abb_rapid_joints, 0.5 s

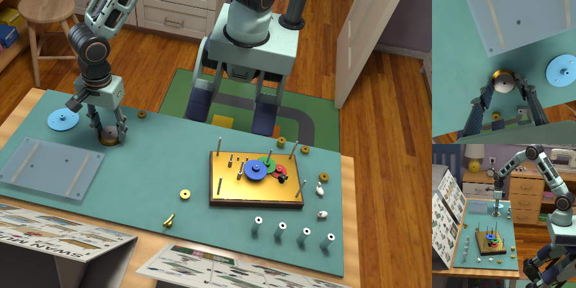R joints 29 38 -8 100 7 42 -39, 447 -293 40, 0 0 -100, -4 -100 0, 56. Torso joints 279. Base. Camera 980 57 772, -61 -7 -79, -22 97 9
MoveAbsJ [29.4,38.1,-7.6,99.9,7.1,42.1,-38.6], vmax, fine, tool0;
g_MoveTo 56.1;
Set_torso [278.7];
Set_base [0.0,0.0,0.0];

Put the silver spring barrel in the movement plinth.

MoveAbsJ [29.6,38.2,-7.5,99.8,7.2,42.3,-38.8], vmax, fine, tool0;
g_MoveTo 36.0;
Set_base [-0.1,-0.2,0.0];
